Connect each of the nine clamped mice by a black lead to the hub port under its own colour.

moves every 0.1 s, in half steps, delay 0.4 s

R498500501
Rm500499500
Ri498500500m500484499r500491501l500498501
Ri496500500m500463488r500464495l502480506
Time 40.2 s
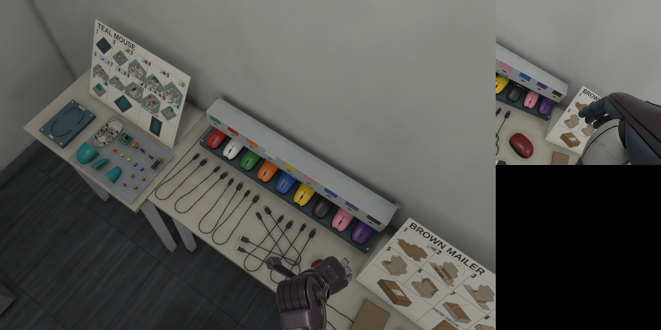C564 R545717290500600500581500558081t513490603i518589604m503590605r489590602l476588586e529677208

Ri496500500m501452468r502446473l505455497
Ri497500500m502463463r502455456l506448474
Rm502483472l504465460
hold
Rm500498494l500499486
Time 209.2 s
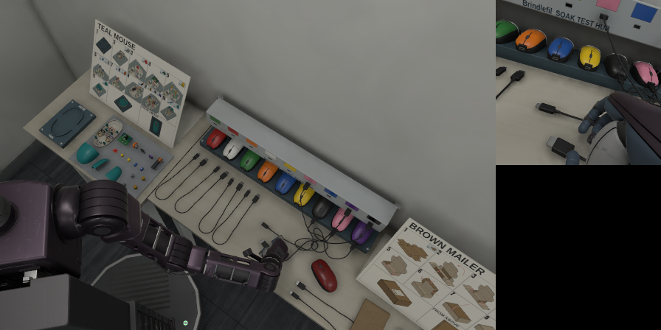C564 R525818331473591531574500567014t514521590i514558591m505537562r492534555l482532550e457764312

hold
hold
R498498501
hold
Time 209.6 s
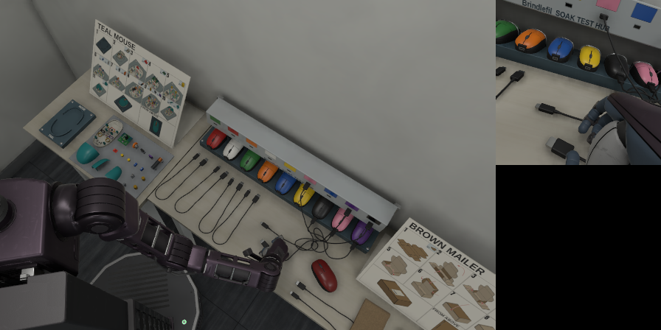C564 R525818332473591531574500567014t514521590i514558591m505537562r492534555l482532550e458764313

hold
R491510505500504500500e490504495
R486520507498508501500e480506492
R484528508e483504489
R491526505499504498500e494500489
R494518502
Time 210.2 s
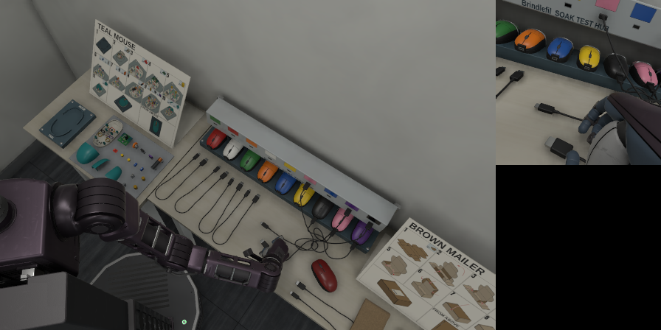C564 R525818331473591531574500567014t514521590i514558591m505537562r492534555l482532550e458764313

hold
hold
R499500503t501505500i501495500
R499502503
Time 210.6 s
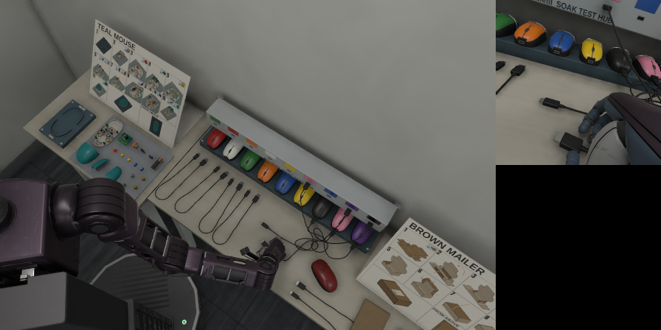C564 R523822333474591531577500564014t514521590i514558591m505537562r492534555l482532550e455764311

Rt500504500
Rt500502500i501495500
Ri500495500
Rt499502500i500495500
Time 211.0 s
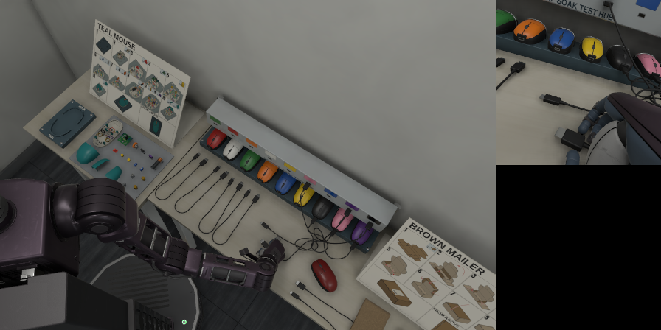C564 R523824332474591531577500564011t515523590i514556592m505536562r492534555l482532550e455765310

Rt499503499i500496498l501500499
Rt501513493i503488492m500500498r500500498l501500498
Rt503522487i505481485m500500497
Rt503523485i505479483r500500497l501500498
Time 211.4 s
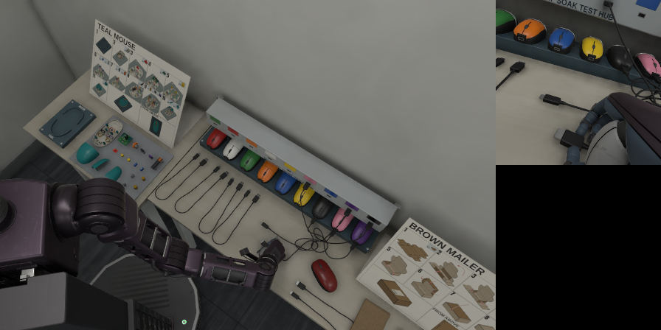C564 R523824333474591531577500564006t515525590i515551592m505536562r492534555l482532550e455764310

Rt502523486i505479485m500500497l501500498
Rt502525484i505478484m500500497r500500498
Rt501522487i504480486r500500498l501499499
Rt501522486l502497502
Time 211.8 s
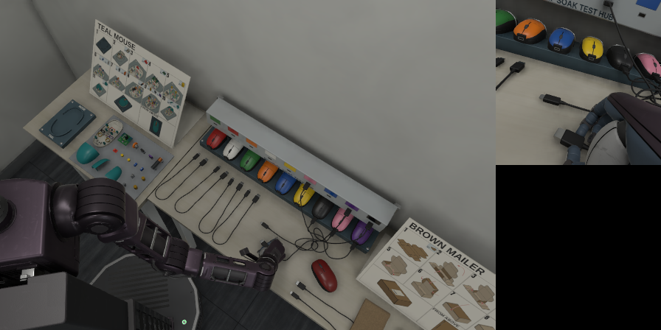C564 R523824333474591531577500564005t516526590i515550591m506537560r492534554l482533549e455764311

hold
Ri504479485
hold
hold
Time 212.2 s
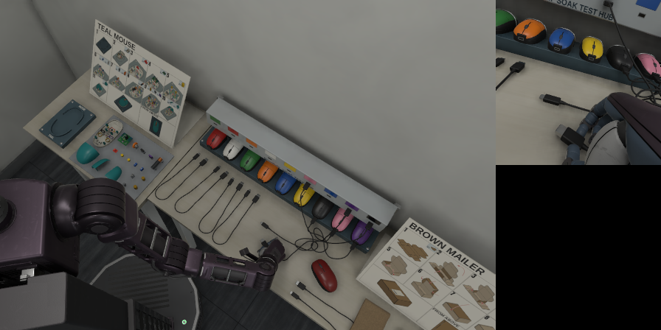C564 R523824333474591531577500564004t516527590i515550591m506537557r492534551l483532547e455764310

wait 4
R498488501e497500491
R499474503e491500480
R506456504500508500500e486500473
R515446507500518500500e485500480
R534436518500538500500
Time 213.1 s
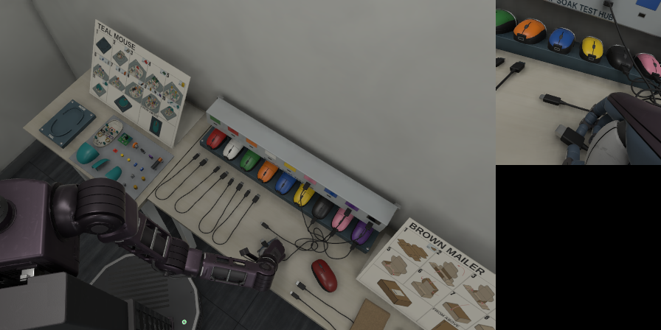C564 R523824333474591531577500564004t516527590i516550591m506537557r492534551l484529549e455764310

R550434529500556500500
R564430537500570500500
R566430538500574500500
R568428538500574500500
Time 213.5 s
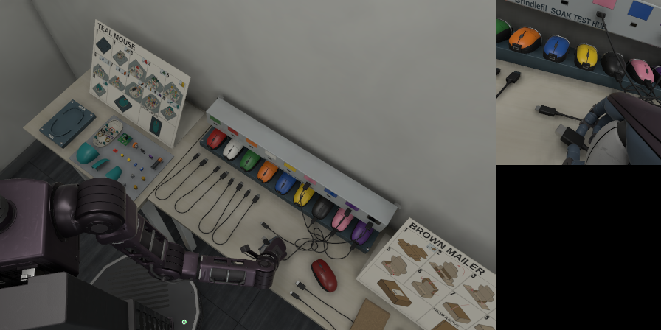C564 R524817333476591532580500560004t516527590i516550592m506537557r492534551l484529549e453765307

R568430536500574500500e521488607
R570428537499574498500e530476621
R570432537499574498500
R571446539499572498500
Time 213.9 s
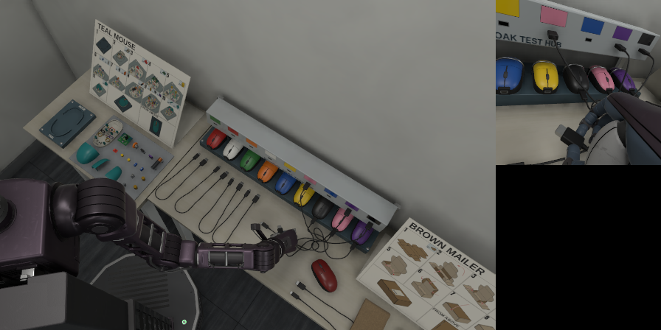C564 R536805339490592539597500524004t516527590i516550592m506537557r492534551l484529549e451766316

R571464539500568500500
R561486540500552500500
R547500538498534501500
R533508535
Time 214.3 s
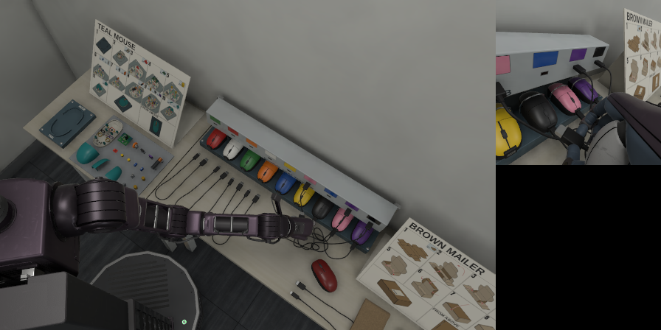C564 R550792345509591540597500477004t516527590i515550592m506537557r492534551l484529549e456762336

R523508530
R511506519499500498500
hold
hold
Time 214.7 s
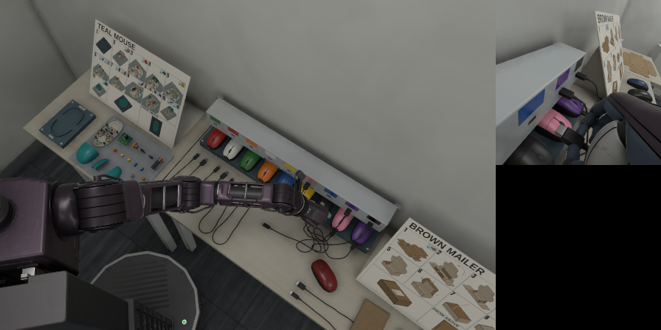C564 R562788352522591534583501444004t516527590i515550592m506537557r492534551l484529549e464753352

R497498499
hold
hold
hold
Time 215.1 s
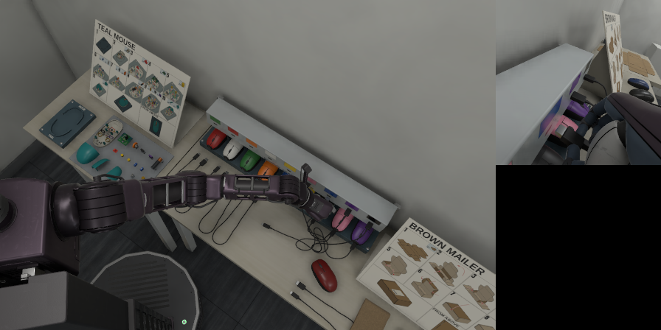C564 R566789357524592533582500442004t516527590i515550592m506537557r492534551l484529549e467750354

R497500499
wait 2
R499500504480496498500
R501502508463492496500
R501502510465492495500
R503500508
R502498506496500499500
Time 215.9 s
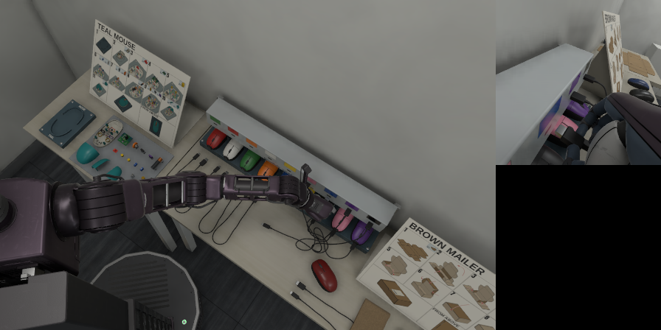C564 R565789356524591533582500442004t516527590i515550592m506537557r492534551l484529549e467750354

R502498506
R502498506
R502498506500502500500
R503498508500506500500
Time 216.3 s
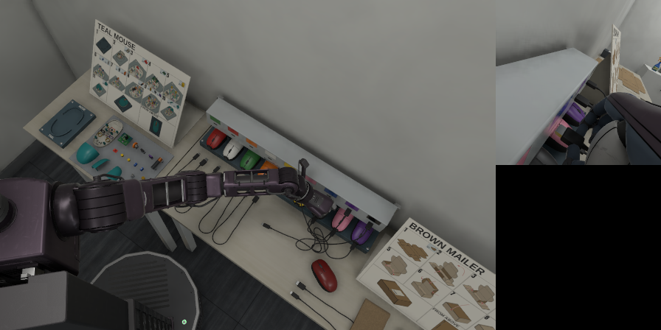C564 R566790357524596516584488447004t516527590i515550592m506537557r492534551l484529549e468750354

R503498509500510500500
R504498511499510498500
R504496511501510497500
R503498509
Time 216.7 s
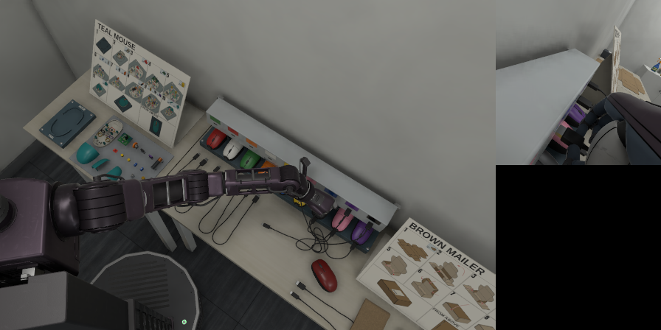C564 R567790358524596516584488446004t516527590i515550592m506537557r492534551l484529549e469749354

hold
R502498506500500500500
hold
hold
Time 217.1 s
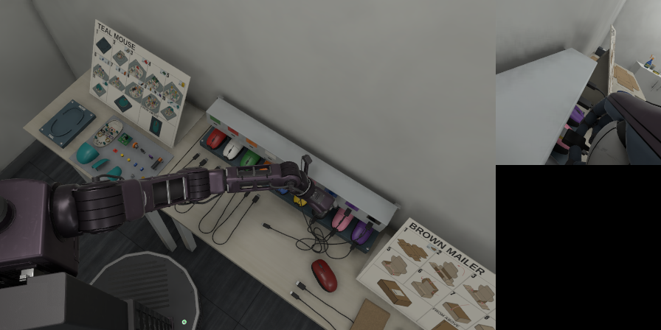C564 R567790359526596514580487442004t514527590i515550592m506537557r492534551l484529549e470747355

R500498506504500499500
R499498504507500495500
R499498504510500492500
R500498506512500492500
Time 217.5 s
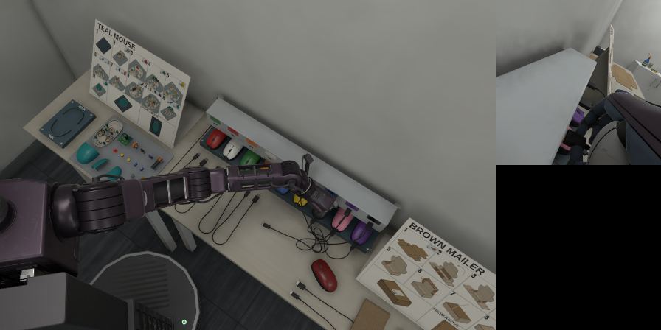C564 R568790359526596514579487440003t513528590i515550592m506537557r492534551l484529549e470747356

R500498506514500491500
R499498504512500492500
hold
R498498507503500497500
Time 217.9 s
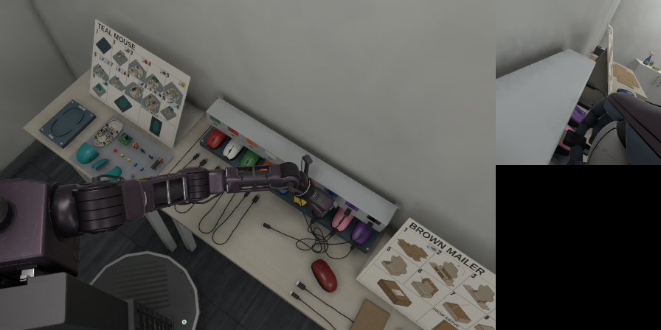C564 R568790359529594518579487440003t513528590i515550592m506537557r492534551l484529549e469747356

hold
hold
R498496507502502499500
R497496510502506499500
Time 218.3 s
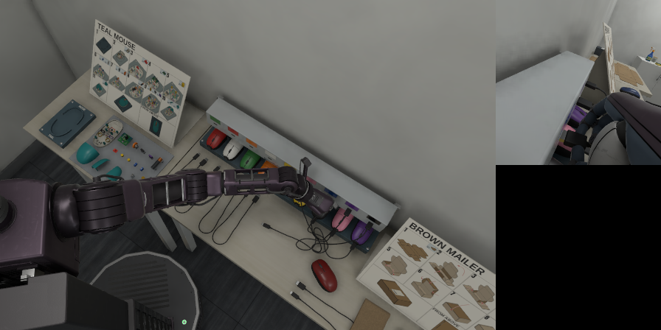C564 R568790359532592524578488439002t512529589i515550592m506537557r492534551l484529549e468749355

R497496510502510499500
R499496509499508498500
R500496511499506498500
hold
hold
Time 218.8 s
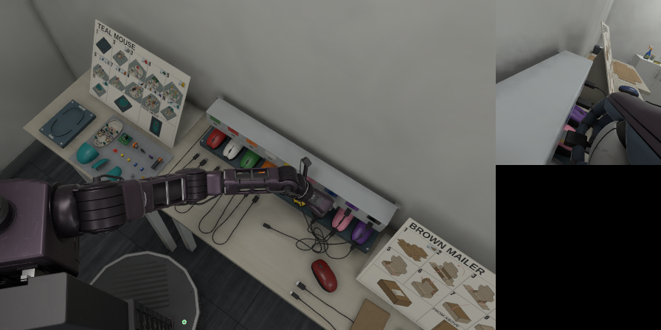C564 R568790360533591524576489437002t511529589i515550592m506537557r492534551l484529549e468749355

hold
R501498510500502500500
R501498510500504500500
hold
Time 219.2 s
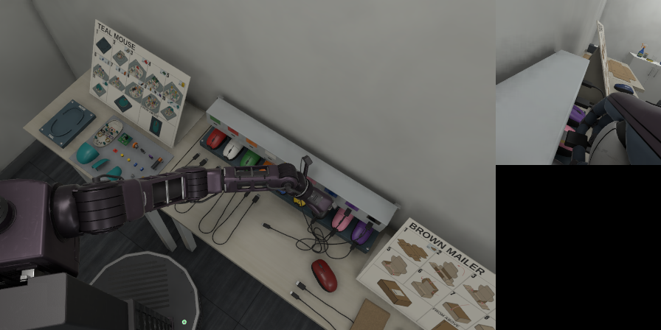C564 R568790360534591522574488434002t511529589i515550592m506537557r492534551l484529549e468748357

R500498513502504499500
hold
R502496512
R502496512499500498500
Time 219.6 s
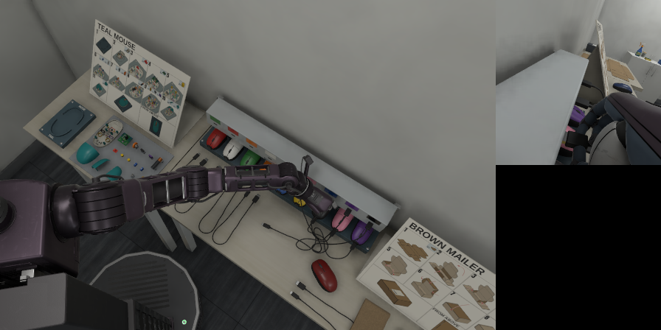C564 R568790360535591521573488432002t510529589i515550592m506537557r492534551l484529549e468747357

hold
R500498513
hold
hold
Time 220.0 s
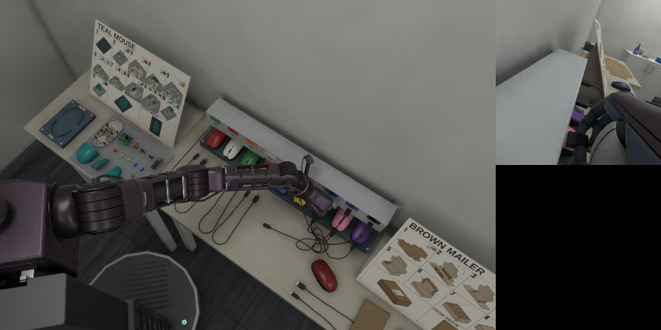C564 R569790360535591521571489431001t509530588i515550592m506537557r492534551l484529549e469747357

R498498507500494500500
R497498503500490500500
R496498499500488500500
R495498498499490498500
R492498496499490498500
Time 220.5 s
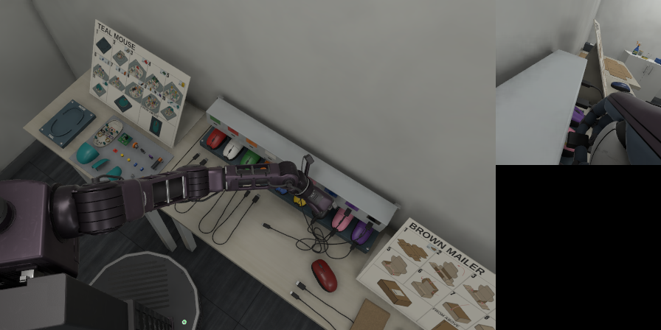C564 R569790360535591521571488431001t509530588i515550592m506537557r492534551l484529549e469747357

R492498496500492500500
R492496496500494500500
Rl500500501
hold
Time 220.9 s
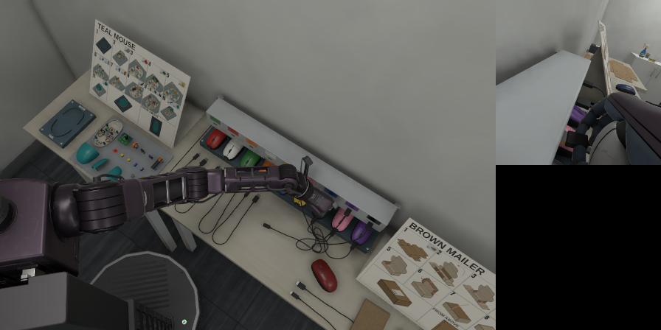C564 R568790360534591523575488435001t511529589i516550592m506537557r492534551l484529549e468748356

hold
R491496493
R487496488
R485496482
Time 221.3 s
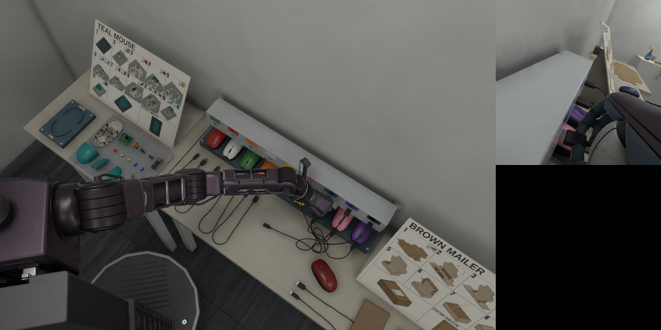C564 R568790359533591524578488438002t512529589i516550592m506537557r492534551l484529549e467749355

R485498482
R482494472
R473490465
R459490457501492502500
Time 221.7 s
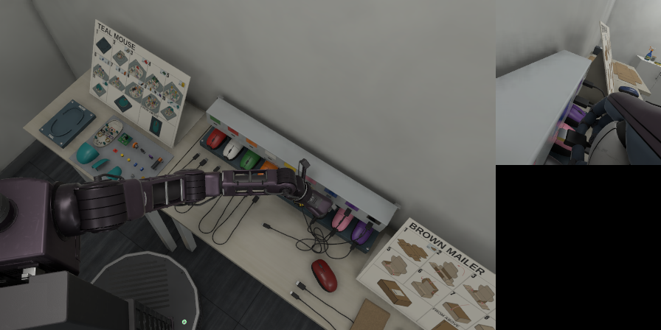C564 R567790358533591524578488438002t512529589i516550592m506537557r492534551l484529550e466750355

R450494454501480502500
R439508454501458504500
R432524458501442504500
R430542463502430506500
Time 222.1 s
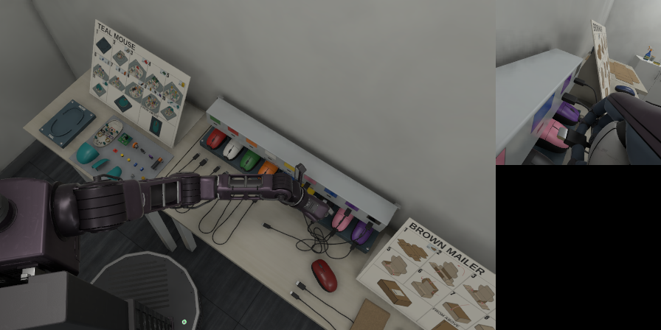C564 R564789353533591524578488438002t512529589i516550592m506537557r492534551l484529550e462753353

R431554467502426506500
R434560468501426508500
R432562469501428508500
R432562469501428508500
